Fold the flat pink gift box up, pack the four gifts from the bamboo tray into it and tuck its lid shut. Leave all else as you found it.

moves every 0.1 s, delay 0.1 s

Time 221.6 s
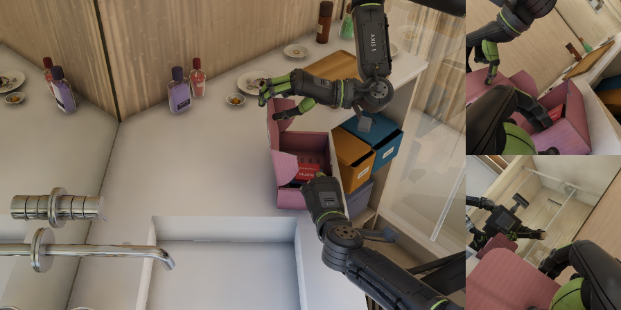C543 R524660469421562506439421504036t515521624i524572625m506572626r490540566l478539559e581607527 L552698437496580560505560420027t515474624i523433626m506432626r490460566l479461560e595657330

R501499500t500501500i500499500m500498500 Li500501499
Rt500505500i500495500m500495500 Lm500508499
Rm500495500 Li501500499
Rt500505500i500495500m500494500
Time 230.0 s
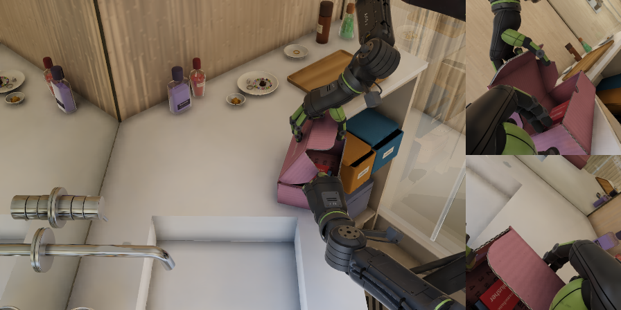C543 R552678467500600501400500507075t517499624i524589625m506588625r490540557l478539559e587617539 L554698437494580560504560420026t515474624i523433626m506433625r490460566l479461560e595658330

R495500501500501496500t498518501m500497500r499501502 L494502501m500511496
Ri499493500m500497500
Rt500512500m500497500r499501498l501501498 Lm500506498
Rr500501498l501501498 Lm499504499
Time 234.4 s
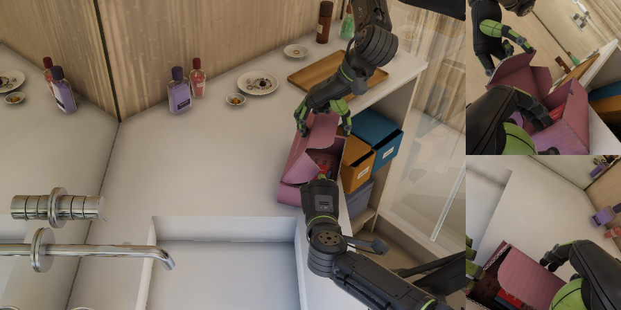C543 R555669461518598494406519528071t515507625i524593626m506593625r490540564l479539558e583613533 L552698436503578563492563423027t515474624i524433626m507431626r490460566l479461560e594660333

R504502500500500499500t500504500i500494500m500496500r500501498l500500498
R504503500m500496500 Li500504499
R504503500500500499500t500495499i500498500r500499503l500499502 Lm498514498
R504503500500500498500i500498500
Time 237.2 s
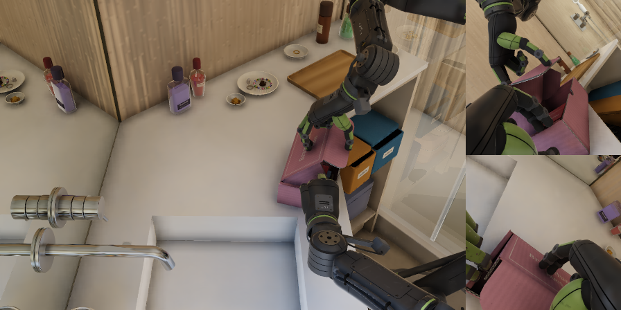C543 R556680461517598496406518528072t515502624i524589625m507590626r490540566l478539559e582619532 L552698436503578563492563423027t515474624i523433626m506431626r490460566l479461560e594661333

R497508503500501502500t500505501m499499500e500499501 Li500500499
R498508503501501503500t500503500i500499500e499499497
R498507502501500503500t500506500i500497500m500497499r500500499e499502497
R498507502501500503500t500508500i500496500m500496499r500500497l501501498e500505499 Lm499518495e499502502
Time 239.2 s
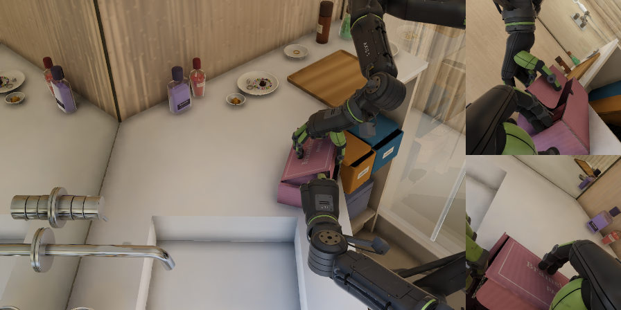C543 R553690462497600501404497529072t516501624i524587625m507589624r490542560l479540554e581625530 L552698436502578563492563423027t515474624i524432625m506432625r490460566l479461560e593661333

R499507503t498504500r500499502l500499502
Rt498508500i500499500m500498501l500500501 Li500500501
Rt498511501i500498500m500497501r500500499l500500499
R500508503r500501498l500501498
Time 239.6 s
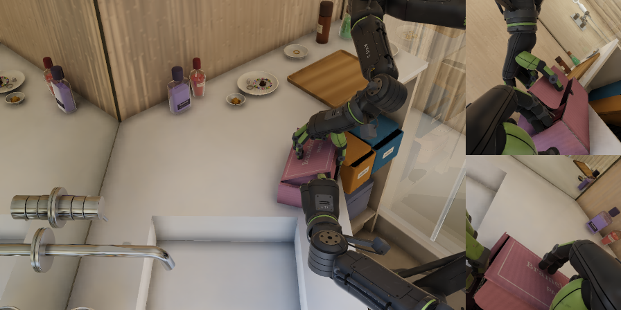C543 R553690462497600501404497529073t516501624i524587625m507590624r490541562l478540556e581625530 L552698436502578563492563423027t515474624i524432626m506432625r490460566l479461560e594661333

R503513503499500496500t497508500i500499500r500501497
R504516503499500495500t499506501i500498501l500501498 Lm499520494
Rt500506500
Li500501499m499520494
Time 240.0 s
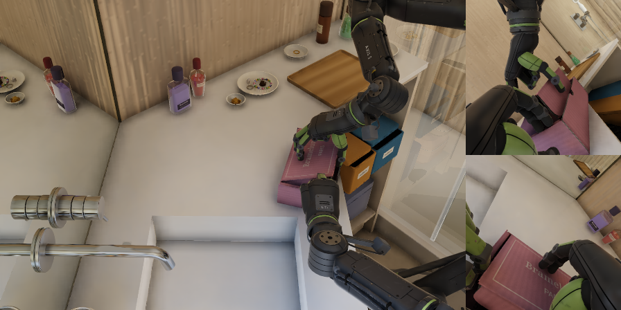C543 R554691462496600500404496529073t515502625i524589625m507591624r490542559l478541553e581626530 L552698436502578563492563423027t515474624i524432626m506432625r490460566l479461560e593661333

Rt501512500i499494500m499494501
Rt501513500m499493501
R504512503501500497500t501512500e499501498
R512511501502500502500t500506500i499498500m499497501r500500502l501499502
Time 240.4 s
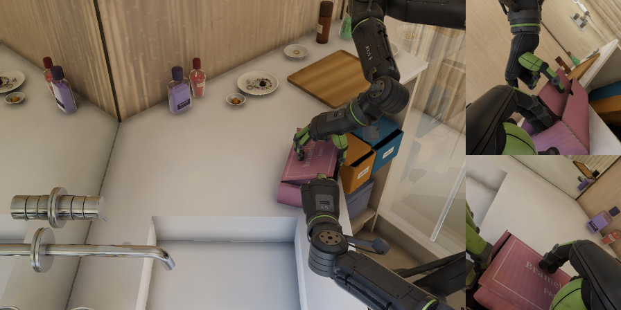C543 R554691462494600501404494528071t515504624i524589625m507592624r490542559l478541553e581626529 L552698436502578563492563423026t515474624i524433625m506432625r490460566l479461560e594661333

R519509499503501507500t500499500i500502500m499500501r500500504l500499503
R523507497503501508500t500495500i500502500m499498500r500499503l501498505
R523505496503500508500t500494500i500499501l500499504
R523505496502500506500t500496500i499495502m500492501r500500502l501499503
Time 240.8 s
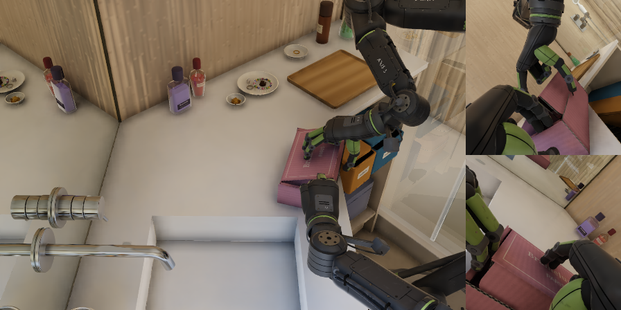C543 R561692461479598506407478528083t515502624i525599624m507601624r490541562l479539558e579629523 L552698436503577563492563423026t515474624i524433625m506433625r490460566l479461560e594661333

R521507496501500503500i499492502m499489501r500500502 Li500500501
R519510496i499489502m499486501e498510487
R516512497i499485502m499482501r500500502
R513513498i499485502m500482500
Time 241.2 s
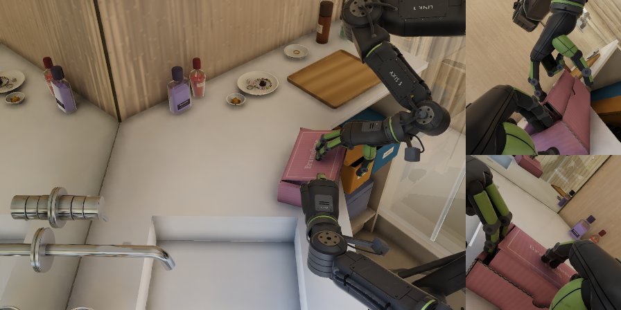C543 R568695460475597508408474528078t515500624i524592626m506594625r490541564l479539559e578634517 L552698436503577563492563423026t515474624i524434626m506432626r490460566l479461560e594661333

R506508500m500489500 Li500499500
R502505501500500498500i500502500m500494500r500499501 Lm500520493
Ri500505499m500497500
Ri500506499m501500500
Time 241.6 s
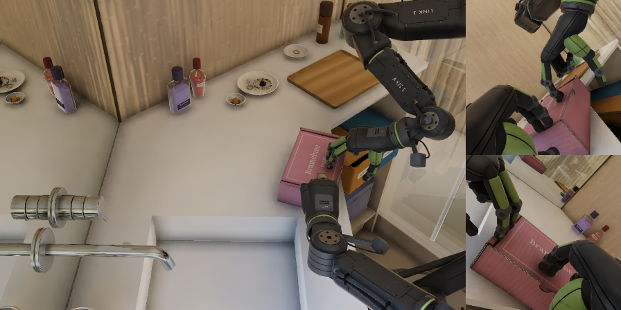C543 R570697459476597508407475528072t515500624i523590626m506586625r490540566l479539559e578636516 L552698436502578563492563423027t515474624i524433626m508432625r490460566l479461560e594661334

Rm501501500 Li500500499
Rm500503501
Rm500504501
R494501502500501501500m500505501 L501510499t500501500i500499500m498518494
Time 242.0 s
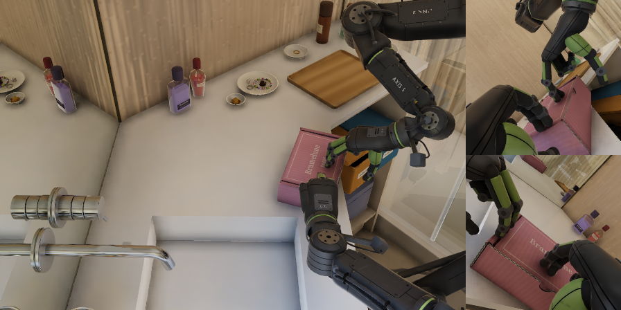C543 R570697459477597508407475528075t515500624i523593625m506587625r490540566l479539559e578636516 L552698436502578563493563423026t515474624i524433625m508433625r490460566l479461560e593661334

R483501507501503504500m500505501 L501498499498500500500
R476501510501504505500m500505501 L501485494t500504500i500496501m498514495
R475502510501502504500m500504500e500492508 L501473484497499500500m498503498e501476483
R478502509m500504500e501491509 L502466476495498500500t500505500i500495500m500482504
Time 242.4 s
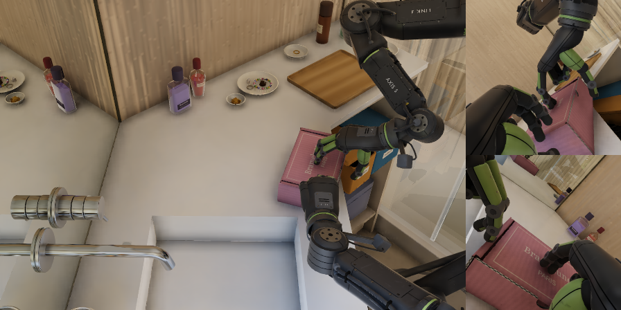C543 R561697462471595510410469531077t515500624i523593625m506592625r490540566l479539559e578634518 L551692433502579561493561421024t515477624i524429626m506446620r490460566l479461560e594656329

R482503509500499501500e501490511 L503468470494497499500m500480505
R481503509500497500500 L502471468493497499500t500505500i500495500m501482503
R476502510500495500500 L501472467493498499500t500504500i500496500
R471502512499494499500t500501500m501502501 L501474467493498499500t500505500i500495500m500493500
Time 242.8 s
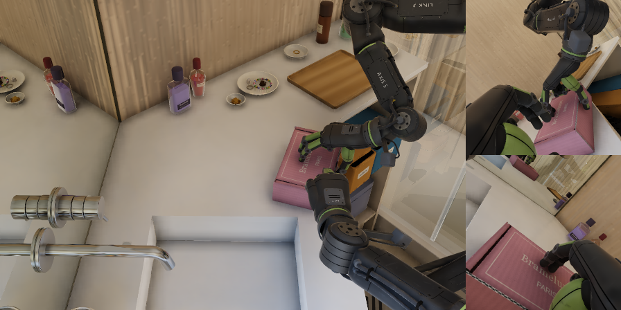C543 R553698465470595510409468527079t515500624i523593625m506593625r490540566l479539559e579630523 L552679418500585553498553415043t515482624i524424625m507425625r490460566l479461560e599641319

R469502513499493499500 L501475469494498499500
R469502513500493500500t499502500e505486516 L501481478495498499500
R469502513500493500500e505486515 L501490490i500499500
R469502513499493499500m500501501e506490514
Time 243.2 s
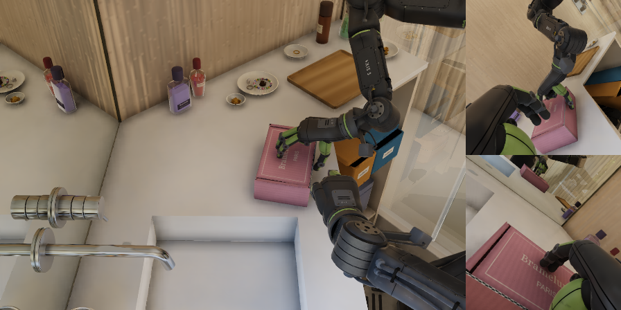C543 R540698470469595507407468517079t515500624i523593625m507594625r490540566l479539559e581624530 L552672408499588547501547412049t515485624i524421625m506421625r490460566l479461560e604632315

R470501513499493499500t500502500m500500501e506491513
R473502512500494499500m500500502e504494508
R478502510500495499500e503495506
R485502507500496499500m499499502
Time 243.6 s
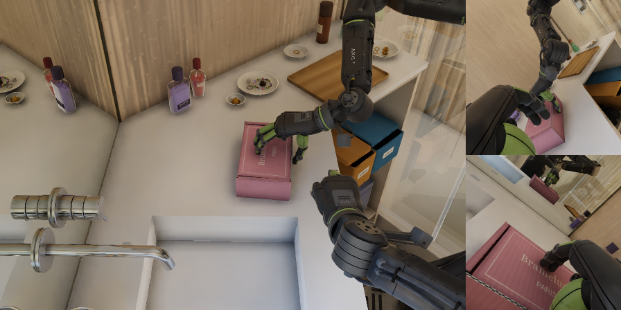C543 R528698474469595504406468509078t515500624i523593625m507594625r490540566l479539559e583621534 L552672408500588547501547412050t515485624i524421625m506421625r490460566l479461560e604632315

R493502504
Rt500502501
hold
hold
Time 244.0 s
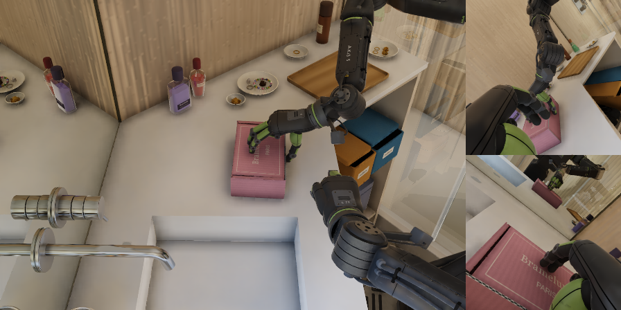C543 R526698474468595503405468507078t515500625i523593625m506594626r490540566l479539559e583620534 L552672408500588547501547412050t515485624i524421625m506421625r490460566l479461560e604632315

Rt501503500m500499500
Ri500498500
Rt501507501i500495501m500497500r500500498l500501499
Rt501510501i500494501m500495500r500500497l500500497 L501499502
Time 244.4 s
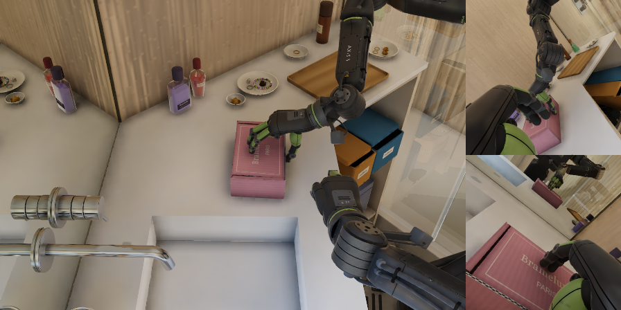C543 R526698474468595503405468507077t515501624i523591625m507594625r490540566l479539559e583620534 L552672408500588547501547412050t515485624i524421625m506421625r490460566l479461560e604632315

R500502502t500507501i500497501m500496500l501500497
Ri500497500r500500497l501500497
Rt500508500r500500497l501501497
R500501502t500510500i500495500m500495500
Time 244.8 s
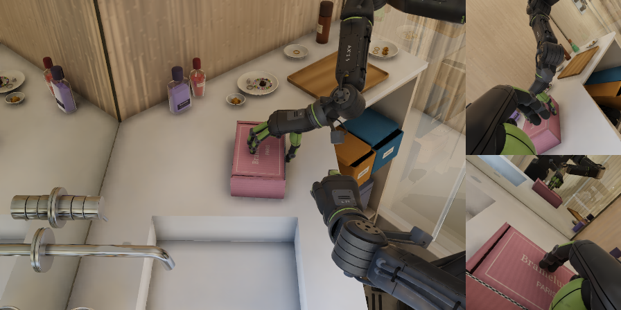C543 R526698474469595503405468507076t515501625i523590626m507594625r491540562l479539555e583620535 L552672408500588547501547412050t515485624i524421625m506421625r490460566l479461560e604632315

R501492502499501493500t501509500i500496500r500500497l500500498
R501480503499501486500t500507500i500497500m500496500l500500498
R496471510499500483500i500497500m500497500r499501498l500501499e506464507
R490469519498499484500t500492500i500506500m500503500r499500504l500499504e509463508 L502499500
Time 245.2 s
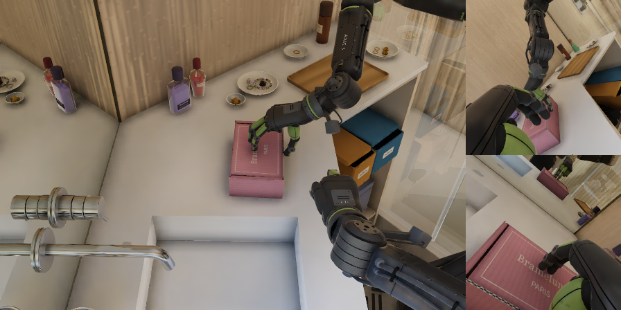C543 R526691476485599502401485508065t515508625i523587626m507590625r491540559l479540553e585611536 L552672408500588547501547412050t515485624i524421625m506421625r490460566l479461560e604632315

R487479532498499490500t500492500l500499504e513477515
R492491528e510493513
R498498513r500500502l500500502
Rr500500502
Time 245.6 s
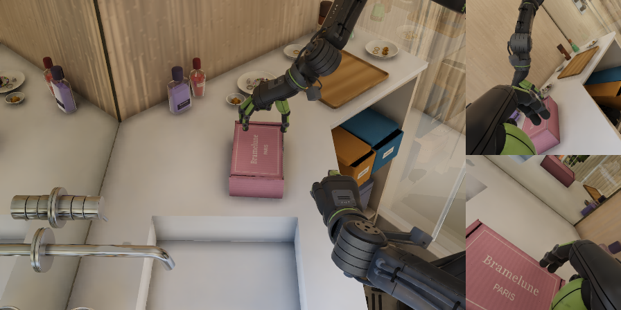C543 R523686486494600500400494507077t515501625i523593626m507593625r490540563l479539557e589605541 L552672408500588547501547412050t515485624i524421625m506421625r490460566l479461560e604632315

Rr500500502l500500502
R501499502
R499498511r500501501l501500502
R496497523500500499500
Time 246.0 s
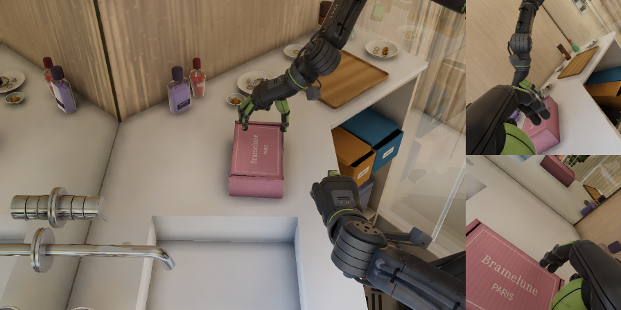C543 R522686487494600501400494507077t515500625i523593626m507593625r490540565l478539559e590605542 L552672408500588547501547412050t515485624i524421625m506421625r490460566l479461560e604632315

R491497537500499499500
R487498548500499499500m500499500
R486498552499499499500t500505500i500498500m500497500r500500499l500501499e517505520
R486498552500499499500t500499500i500501500m500499500r500499500l500501500e515507517
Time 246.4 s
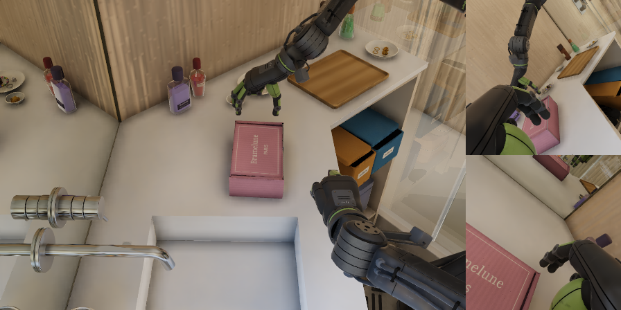C543 R517685506496600500400496506076t515501625i523593626m507592625r490541566l479539560e596606550 L552672408500588547501547412050t515485624i524421625m506421625r490460566l479461560e604632315

R486499551500499499500t500504500i500498500m500498500r500500499l500500499e511505512
R486499551500499498500t500498500i500501500m500502500r500500501l500500501
R486498551500499499500
R487498550500499499500i500501500
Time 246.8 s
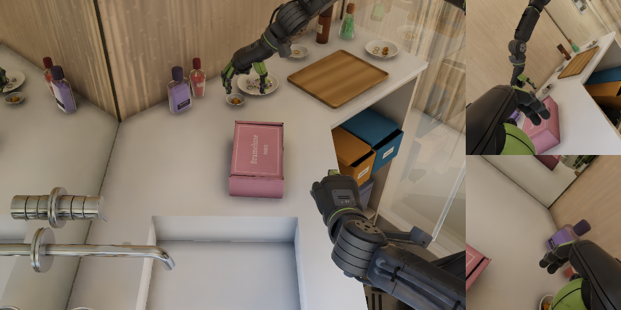C543 R510685528499600500400499504076t515502625i523592626m507592625r490540566l479539560e601608555 L552672408500588547501547412050t515485624i524421625m506421625r490460566l479461560e604632315

R488498546500499499500
R490499537500498499500
R496499520
R500499506
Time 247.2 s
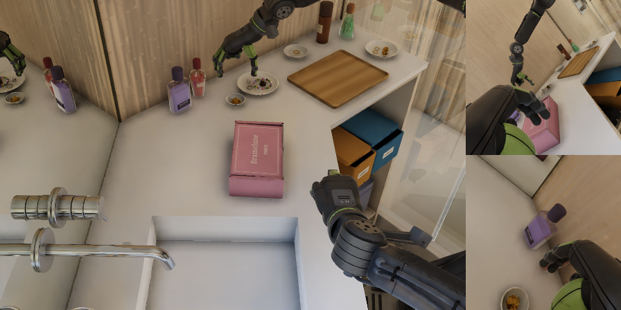C543 R505685544500600499400500502077t515501625i523593626m507593625r490540566l479539560e601613556 L552672408500588547501547412050t515485624i524421625m506421625r490460566l479461560e604632315

hold
hold
hold
R501500500
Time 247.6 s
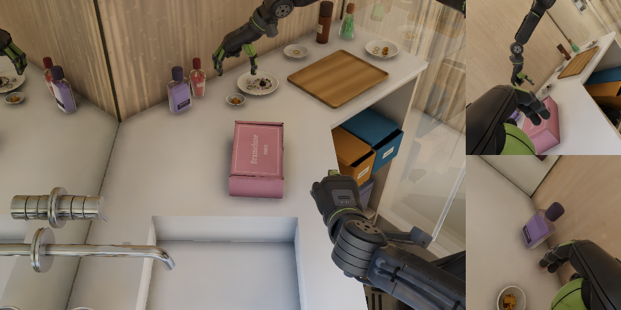C543 R505685544500600500400500502077t515501625i523593626m507593625r490540566l479539560e601613556 L552672408500588547501547412050t515485624i524421625m506421625r490460566l479461560e604632315

R501510500
R501522500e493510495
R500530499e492513493
R500533499t500499500i500501500e491517492
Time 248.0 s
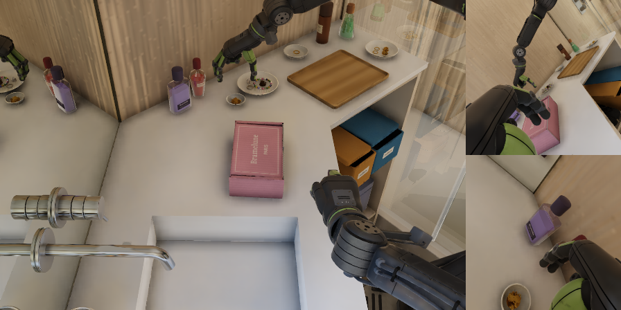C543 R505694544500600499400500502077t515501625i523593626m507593625r490540566l479539560e599616554 L552672408500588547501547412050t515485624i524421625m506421625r490460566l479461560e604632315

R501531500t500504500i500499500m500498500r500500499l500500499
R502527500t500502500i500497500r500500499
R501521500t500503500i500499500
R501517500t500500499i500498500r500500501
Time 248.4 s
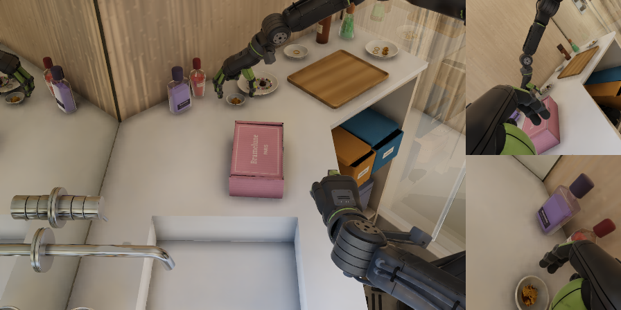C543 R505706544500600499400500502073t515503625i523591626m507591625r490540565l478539559e597624552 L552672408500588547501547412050t515485624i524421625m506421625r490460566l479461560e604632315

R501510500t500503500i500499500m500498500r500500499
Rt500499500i500501500m499500500r500500501
Rt500499500i501500500
Rt500506500i500495500m500494500r500500501
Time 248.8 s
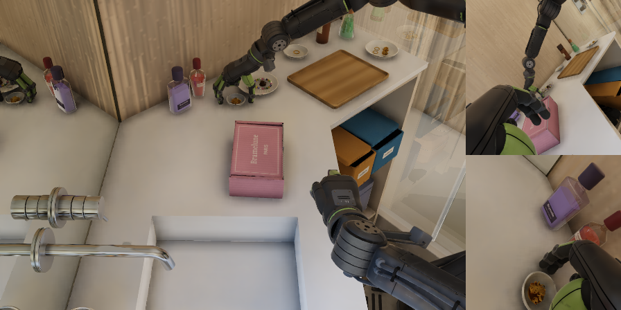C543 R505709544500600499400500502072t515504625i524591626m506590625r490540566l478539559e596626551 L552672408500588547501547412050t515485624i524421625m506421625r490460566l479461560e604632315

Rt500511500i500490500m500488500
Rt500512500i500489500m500488500
Rt500504500i500490500m500495500
Rt500503500i500496500m500496500
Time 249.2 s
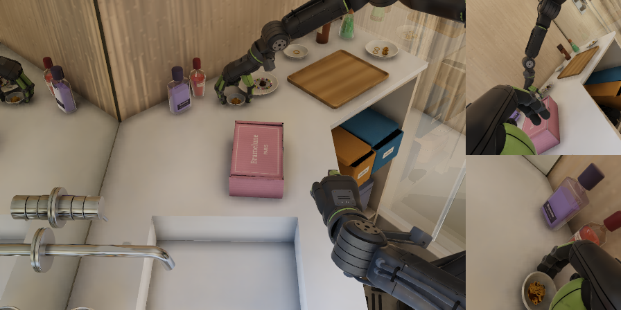C543 R505709544500600499400500502050t515514625i524579626m506579625r490540566l478539559e596626551 L552672408500588547501547412050t515485624i524421625m506421625r490460566l479461560e604632315

Rt500503500i500497500
hold
Rt500502500i500497500r500500499
Rt500506499i500496499m500497499r500500497l501500498
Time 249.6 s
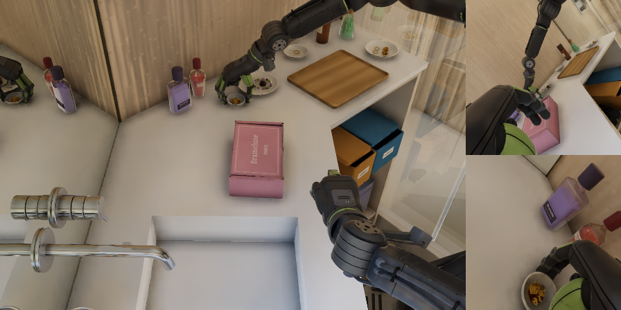C543 R505709544500600499400500502048t515514625i524577626m506578626r490540566l478539559e596626551 L552672408500588547501547412050t515485624i524421625m506421625r490460566l479461560e604632315

Rt500508499i500495499m500496499
Rt500509499i499494499m500495499r500500497l501501497
Rm500495499r500500497
Rr500500497l501500498
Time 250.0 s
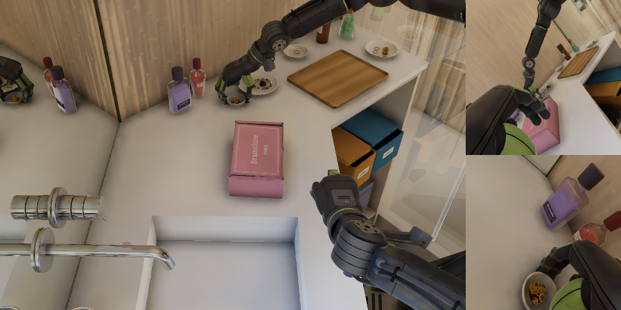C543 R505709544500600499400500502046t515515624i524576625m506577625r490540563l479540556e596626551 L552672408500588547501547412050t515485624i524421625m506421625r490460566l479461560e604632315

Rt501509499r500500497l500500498
Rt501508499r500500497l500500498
R502497500l500500498
R502487500t500507499i500496499r500501498l500501498
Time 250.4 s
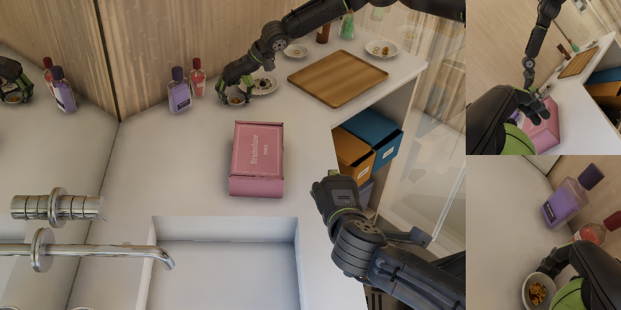C543 R505709544500600499400500502046t515515624i523576625m506576625r490540559l479540554e597625551 L552672408500588547501547412050t515485624i524421625m506421625r490460566l479461560e604632315

R502476498m500496499
R505471490i500496500
R510470483t500508499r499501499
R513472475t500509499
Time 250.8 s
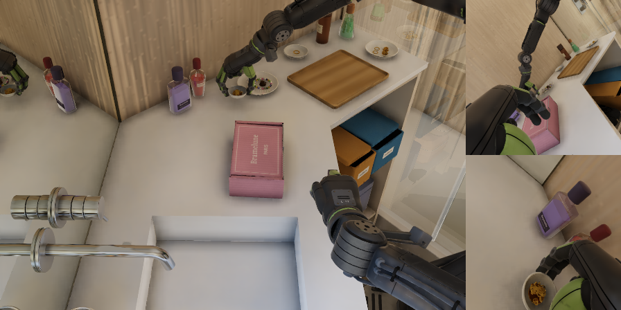C543 R507698540500600500400500502046t515515624i524576626m506576625r490541558l478541552e599617554 L552672408500588547501547412050t515485624i524421625m506421625r490460566l479461560e604632315

R516474470t500508499r500501499l500500499
R518477466r500501499
R520480463t501506500m500497500
R522487461i499497500r500500501l500500501
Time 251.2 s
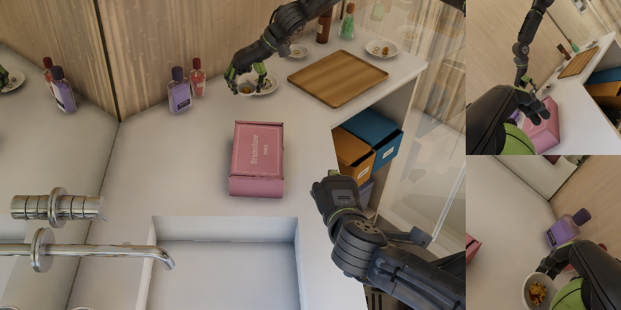C543 R514688525500600500400500502046t515515624i524575626m506576625r490542557l478541552e602609556 L552672408500588547501547412050t515485624i524421625m506421625r490460566l479461560e604632315

R525493459t500505500
R526497458
R527499458500500500500t500504499i500498499m500498499r500500502l501499502
R527500458
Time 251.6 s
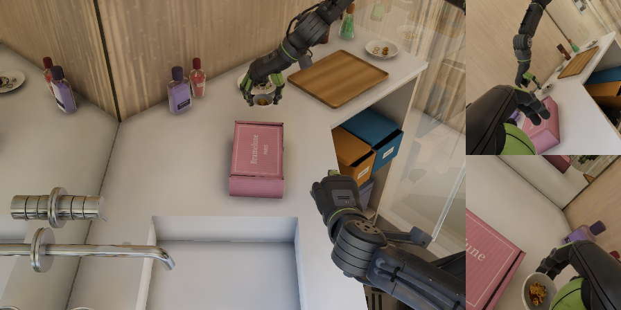C543 R525686507500600500400500502047t515514624i524576626m506576626r490542558l478541553e602608556 L552672408500588547501547412050t515485624i524421625m506421625r490460566l479461560e604632315

R527499458t500503500r500499503l501499502
R526499457t500506500i500497500m500497500
R527500458t500509500i499496500m500496500r500500499e483500483
R527499458t500510499m500496499l500501498e481499479
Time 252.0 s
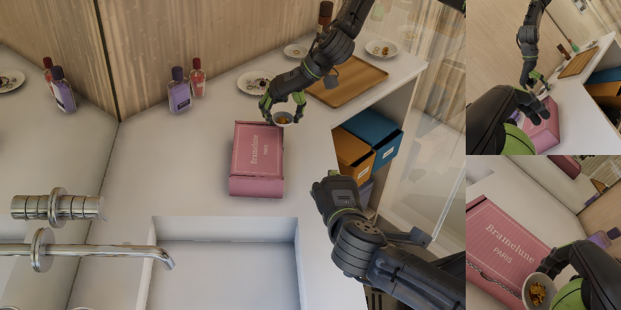C543 R537686488500600500400500503046t515515624i524576626m506576626r490541561l479540555e596609550 L552672408500588547501547412050t515485624i524421625m506421625r490460566l479461560e604632315

R527500458i499495499m500495499r500501497e480501477
R527504459t500507499i500496499m500496499e479506475
R525507462t500505499e479510472
R522516468t500505500i500497500m500497499r500500501e481515474
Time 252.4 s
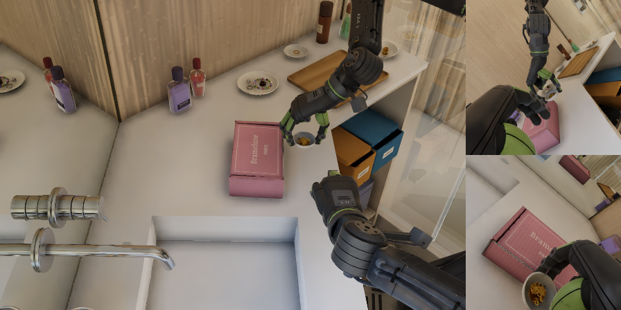C543 R548688470500600500400500503046t515515624i524575625m506576625r490542558l478541553e587611540 L552672408500588547501547412050t515485624i524421625m506421625r490460566l479461560e604632315

R519524475l500500501e484519476
R516528481t501507500
R514529485
R509527491t501506499
